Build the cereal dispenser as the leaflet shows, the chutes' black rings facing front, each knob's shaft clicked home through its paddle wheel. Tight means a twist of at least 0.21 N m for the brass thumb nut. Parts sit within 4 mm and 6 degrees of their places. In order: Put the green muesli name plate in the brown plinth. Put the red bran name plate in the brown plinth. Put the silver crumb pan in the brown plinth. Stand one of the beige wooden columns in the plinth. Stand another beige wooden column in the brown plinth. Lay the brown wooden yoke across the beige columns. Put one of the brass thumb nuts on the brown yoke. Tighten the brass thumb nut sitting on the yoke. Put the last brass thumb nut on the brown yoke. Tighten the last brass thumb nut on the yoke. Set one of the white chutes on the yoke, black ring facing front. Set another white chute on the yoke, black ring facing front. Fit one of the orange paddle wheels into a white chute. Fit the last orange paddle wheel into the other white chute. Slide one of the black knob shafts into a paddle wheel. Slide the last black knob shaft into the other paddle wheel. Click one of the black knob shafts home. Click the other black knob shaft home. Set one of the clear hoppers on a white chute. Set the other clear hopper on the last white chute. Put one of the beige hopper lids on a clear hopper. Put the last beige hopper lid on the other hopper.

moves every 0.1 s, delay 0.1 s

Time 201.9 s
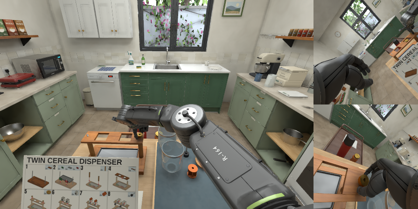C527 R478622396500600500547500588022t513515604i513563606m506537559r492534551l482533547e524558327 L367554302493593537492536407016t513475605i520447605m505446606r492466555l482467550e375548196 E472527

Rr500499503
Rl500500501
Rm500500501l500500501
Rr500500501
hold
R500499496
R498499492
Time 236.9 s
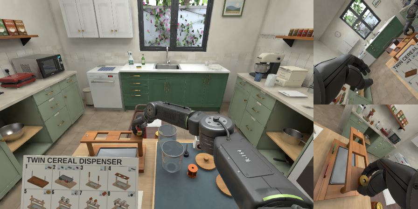C527 R477623399500600500417500555026t513518604i520557605m505557606r492534555l482533550e544567329 L366554302493593537492536407016t513475605i520447605m505446606r492466555l482467550e375548196 E472527

Rt504538483i498481493m499481491l501500498
Rt503530488i498485495m499484493r500500498l501500498
Rt503531488i497484495m500484493r500500498l501500498
Rt503531487r500500498
Rr500500498l500500498
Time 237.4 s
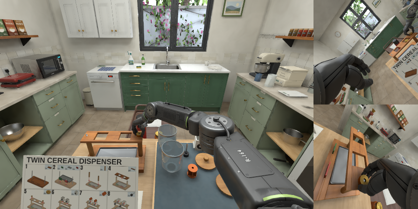C527 R477623399500600500417500555022t513521604i519556605m506556605r492534550l483533546e544567330 L366554302493593537492536407016t513475605i520447605m505446606r492466555l482467550e375548196 E472527

hold
Rr500500498l500500498
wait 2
R501499498500508500500t502531487r500501499l500501499e501493500
R501499498500516500500
R501499498500522500500
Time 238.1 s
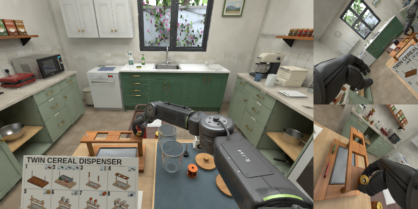C527 R477622399500600500419500558022t512521604i519556605m506556605r492534548l482534544e544565330 L366554302493593537492536407016t513475605i520447605m505446606r492466555l482467550e375548196 E472527

R501500499500525500500
R502499499500526500500t505531487r499501499l500501499
R502499499500526500500
R502499499500526500500
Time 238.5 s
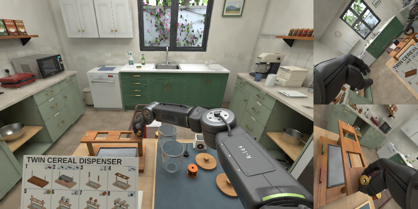C527 R477622399500600500437500578022t511521604i519555605m506556605r492535547l482535543e545561330 L366554302493593537492536407016t513475605i520447605m505446606r492466555l482467550e375548196 E472527

R501499499500526500500e488489499
R501499498501527501500
R501499498501527501500
R502499499500527500500t506533486i498483494m498482492r500501500
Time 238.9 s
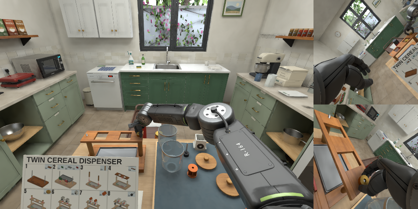C527 R477622399500600500462500592022t511521604i519555605m506556605r491535547l482535543e542557330 L366554302493593537492536407016t513475605i520447605m505446606r492466555l482467550e375548196 E472527

R501499498500526500500t506532486i498484494
R502499499500526500500t506535484i498482493m499481491
R501499498500526500500t505533485i498483493m501483492e477498497
R502499498500527500500t505536482i498480492m501481491
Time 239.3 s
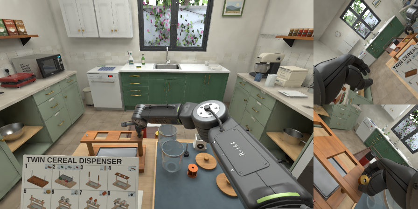C527 R477622399500600500490500599021t512521604i519556605m504556605r491536547l482535543e537556329 L367553302493593537492536407016t513475605i520447605m505446606r492466555l482467550e375548196 E472527

R501499498500526500500t504531487i498484494m500484493
R501499498500526500500t505535484i497482493m499481491
R501499498500526500500t506538481i497480492m499479490
R501499498500526500500t507542477i497478491m498477488
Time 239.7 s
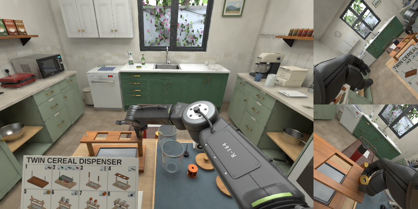C527 R478623399500600500519500598022t512521604i520555605m507556605r491536547l482535543e529557328 L367554302493593537492536407016t513475605i520447605m505446606r492466555l482467550e375548195 E472527

R501499498500526500500
R500499498500526500500
R501499498500527500500
R501499498500527500500
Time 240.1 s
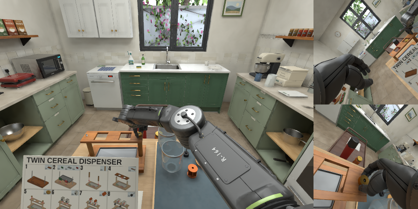C527 R477623399500600500546500589021t511521604i520555605m507556605r491536547l482535543e520561326 L367554302493593537492536407016t513475605i520447605m505446606r492466555l482467550e375548195 E472527

R501499498500525500500
R502499496500518500500t510542476
hold
hold
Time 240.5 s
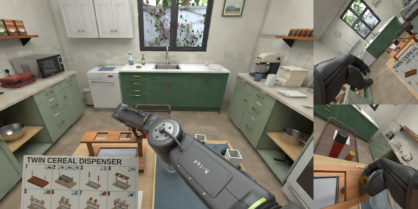C527 R477623399500600500567500574021t510521604i519555605m507556606r491536547l482535543e505568319 L366554302493593537492536407016t513475605i520447605m505446606r492466555l482467550e375548196 E472527

hold
hold
hold
Rt507533485i498483493m497481491
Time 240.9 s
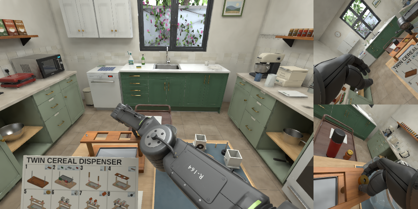C527 R477623399501600500568500573021t512522604i519555605m507556605r491536547l482535543e504569318 L366554302493593537492536407016t513475605i520447605m505446606r492466555l482467550e375548196 E472527

Rt502512497i499494498m499493498
Rt499499500i499500500m501500500
Rt499498500i500501500m502501500
Rt499498500i500501500m501501500
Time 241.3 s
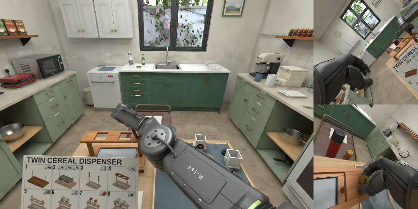C527 R477623399501600500569499573025t512520604i519558605m506558606r491536547l482535543e504569318 L366554302493593537492536407016t513475605i520447605m505446606r492466555l482467550e375548196 E472527

Rt499498500i500501500m501502500
Rt500495500i500504500m501504500r500499501l500499501
Rt500493500i500510500m500509499r500500503l500500502
Rt501495500i500508500m499509499r500499504l500499503
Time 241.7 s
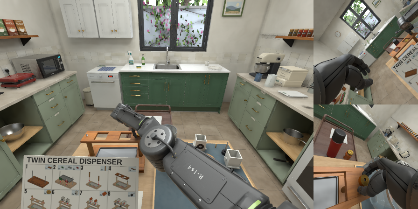C527 R477623399501600500568500573036t512515604i520563606m507564606r491536548l482535544e504569318 L367554302494593537492536407016t513475605i520447605m505446606r492466555l482467550e375548196 E472527

Ri500503500m498503499l501499505
Rm499499500r500498504
Rr500499504l500500502
Rr500499503l500500501
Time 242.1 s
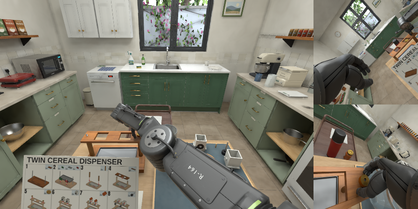C527 R477623399500600500568500573041t513512604i520566606m506567605r492534554l482534549e504569318 L367554302493593537492536407016t513475605i520447605m505446606r492466555l482467550e375548196 E472527

Rt500501500m500499500l500500501
Rr500500501
hold
Rl500499501
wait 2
Re496504497
hold
